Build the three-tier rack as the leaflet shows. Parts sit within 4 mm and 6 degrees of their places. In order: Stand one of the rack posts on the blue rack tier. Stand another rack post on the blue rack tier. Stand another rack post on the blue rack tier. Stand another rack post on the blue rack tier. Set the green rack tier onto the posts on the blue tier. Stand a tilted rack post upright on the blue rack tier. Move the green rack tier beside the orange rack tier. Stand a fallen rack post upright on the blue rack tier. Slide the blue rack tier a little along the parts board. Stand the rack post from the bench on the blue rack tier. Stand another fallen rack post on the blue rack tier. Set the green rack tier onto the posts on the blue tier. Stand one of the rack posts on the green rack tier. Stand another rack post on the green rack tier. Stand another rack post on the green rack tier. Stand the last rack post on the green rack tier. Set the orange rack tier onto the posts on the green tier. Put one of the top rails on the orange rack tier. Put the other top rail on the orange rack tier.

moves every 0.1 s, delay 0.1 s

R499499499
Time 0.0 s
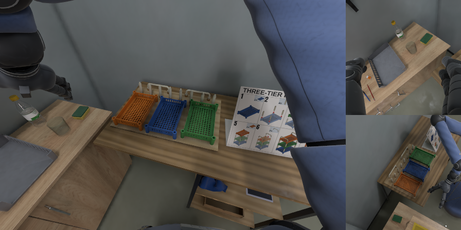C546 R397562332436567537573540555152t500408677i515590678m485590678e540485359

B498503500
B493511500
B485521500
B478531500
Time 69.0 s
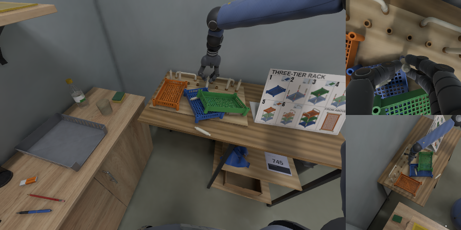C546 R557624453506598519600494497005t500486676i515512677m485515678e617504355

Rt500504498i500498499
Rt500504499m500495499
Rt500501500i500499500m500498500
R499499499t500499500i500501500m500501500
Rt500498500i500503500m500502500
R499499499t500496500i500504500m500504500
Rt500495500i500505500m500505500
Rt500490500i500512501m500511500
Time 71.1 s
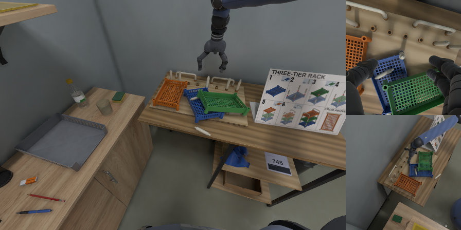C546 R559603450505599516599497486113t500431677i515567679m485567679e618494351

R508498482493517505500i500515501m500515501
R508498482493517505500t500493501i500510500m500510500
R507497483494517504500t500496499i500506499m500506499
R507498483494517504500e508501496
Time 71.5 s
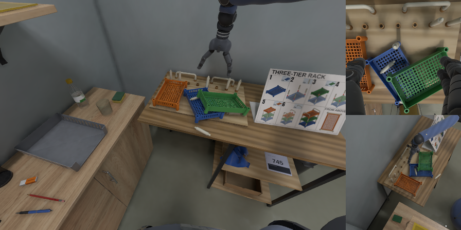C546 R562602443500600506593502462152t500410677i515587679m485587679e623496348

R507498482494517505500t500498499e507496494
R507497482494517505500e511500493
R508497482494517505500i500501500
R509499483493517505500
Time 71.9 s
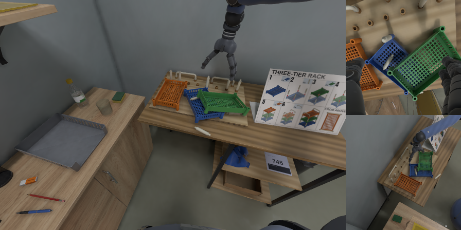C546 R566601436493600498579504439152t500407676i515590678m485590678e628495345

R508499483493517505500e515509494
R508498483494517505500e515501490
R507497482494517505500e517502488
R508497481494517505500e520509489
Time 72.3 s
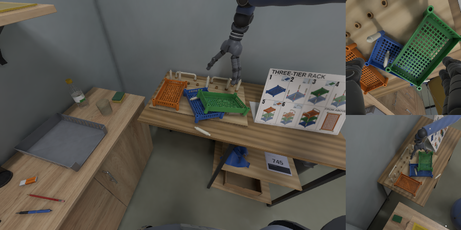C546 R569601428485598492561503421152t500407676i515591678m485590678e635497341

R509500482494517505500e523515489
R510503483494517505500
R510508482494517506500
R511514481494516505500
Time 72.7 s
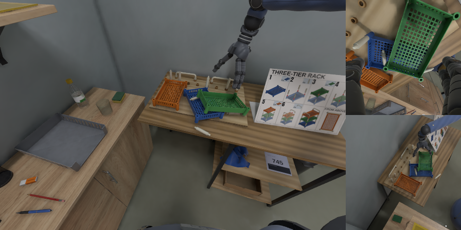C546 R573602421475596489538499408152t500407676i515591678m485590678e646502335

R512518482494515505500
R510520484495513504500
R508518487497510503500
R505512491498507502500
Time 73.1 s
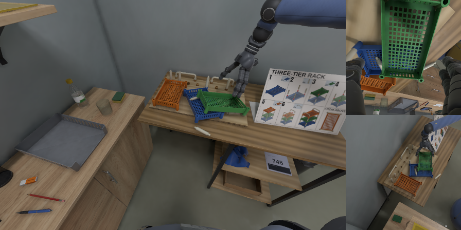C546 R578611415466593488518494402152t500407676i515591678m485590678e657512328

R503506495
hold
R499498499500500500500
hold
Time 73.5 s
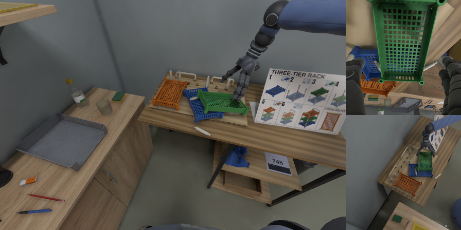C546 R579613413464593488514492401152t500407676i515591678m485590678e661516326

R499500498
R499509498
R497519498500499501500
R496526497e501513504
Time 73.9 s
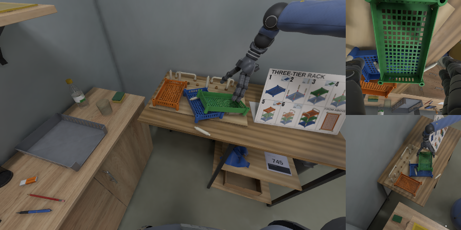C546 R579616413464593488514492401152t500407676i515591678m485590678e661517326

R496528496e500511504
R495525496501500500500
R494522496t500505500i500495500m500495500
R495519497t500506500
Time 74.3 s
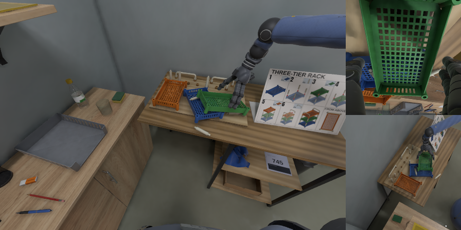C546 R578628412464592488515493401152t500408676i515591678m485590678e661521327

R496516497t500505500i500495500m500495500
R497510498i500495500m500495500
Rt500500501i500498500m500498500
Rt500510504i500493503m500493503
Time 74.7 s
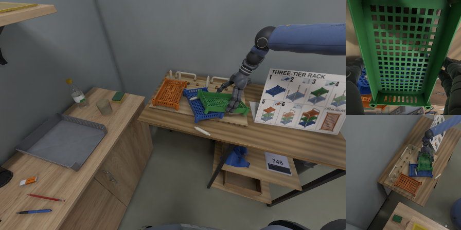C546 R576634411463592488515493401150t500412676i515584678m485584678e661525328

Rt500522506i500486504m500485504
Rt500530506i500479505m500479505
Ri500478504m500478504
Rt500528505i500477505m500477505
hold
R499498498
R499490499
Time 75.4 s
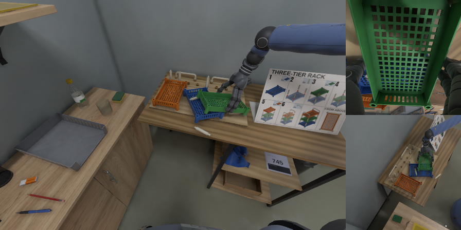C546 R576634411463592488515493401146t500415678i515583679m485583679e661525328

R499482499
R498476499500500499500
R497474499501501498500
R494470500501503496500e497486499
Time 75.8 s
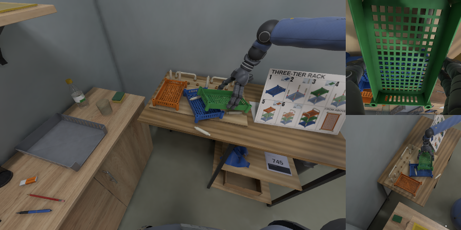C546 R576627411464593488514493401146t500416678i515584679m485584678e662523327

R491464501502505494500e494480500
R487456502503508492500t500526504i500478504e490474501
R484451503504510490500
R481453503503512490500
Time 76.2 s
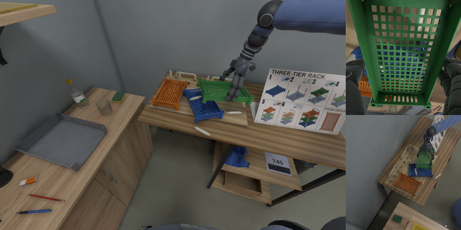C546 R573612412472596495504496400146t500415677i515583679m485583679e660514327

R478459506502515492500t500526505i500479504m500479504
R475474508501517495500t500525505i500480504e478477511
R474486510501518497500t500524505i500481504m500480504e477477511
R474494510501518498500t500523505m500481504e480486512
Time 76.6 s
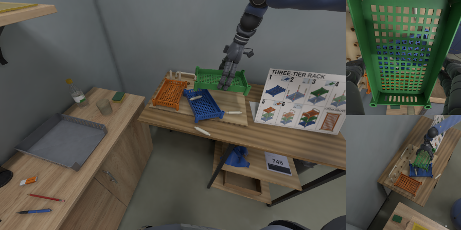C546 R564598416482598503481499402146t500415677i515583679m485583679e652503330

R474497509500519499500i500482504e483497514
R474499509500519500500t500522505m500482504e485503515
R474500510500518500500e484502515
R474499510501518500500
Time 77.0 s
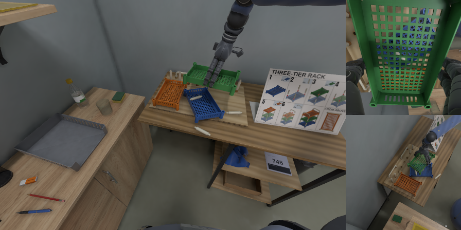C546 R553597420485599508454500411146t500415677i515583679m485583679e643499335

R473498509501518500500
R473499509501518500500
R474500509500518500500
R474499510500518500500
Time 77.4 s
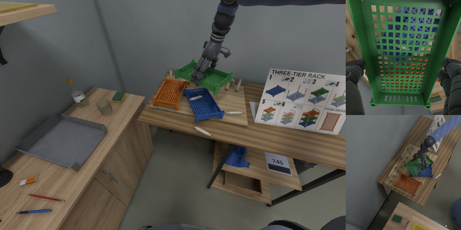C546 R542598425488599512431500427146t500415677i515583679m485583679e635499342

R474499510501518500500
R474499510501518500500e476500515
R474498510501519500500e471491513
R474499509500519500500e468487511
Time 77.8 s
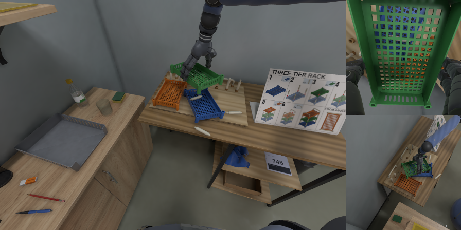C546 R532598430491599515414500449146t500415677i515583679m485583679e625499349

R473498509500518500500e468492512
R474499510501518500500e470500514
R475499510501518500500
R474499510500518500500e467500514
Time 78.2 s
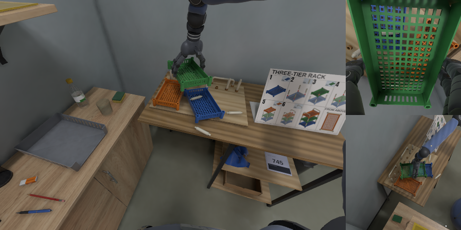C546 R521599435496598517403500475146t500415677i515583679m485583679e611494354

R473500510500518500500e461492511
R472504510501518500500e460496512
R472511510501518500500e463507514
R473526509501516500500
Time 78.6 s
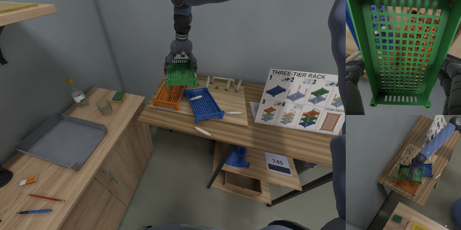C546 R510601440501599517400500503146t500415677i515583679m485583679e596493359

R475538507501513500500
R479542505501509500500
R483537503501507500500
R487528501500505500500e485520510
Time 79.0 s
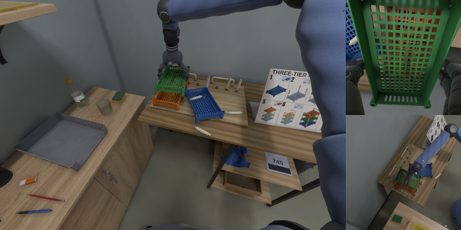C546 R501616443504599517402500521146t500415677i515583679m485583679e584502365

R491518501
R495508499501501500500
R498502498
hold
